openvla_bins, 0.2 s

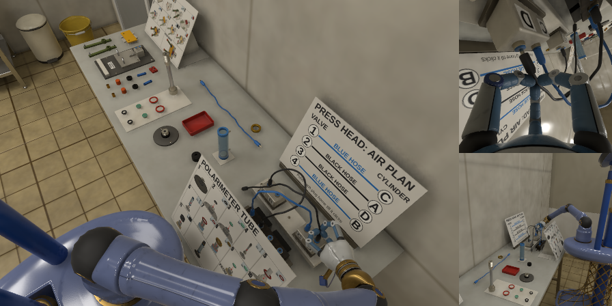R 271 228 885, -17 -43 88, -62 -65 -44, 5, tips 0 -9 132, 10 6 133, -10 5 131. Base. Camera 982, 0 -59 -81

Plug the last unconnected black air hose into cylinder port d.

128 129 129 128 128 128 0 128 128 128 128 128 128 128 128 128 128 128 128
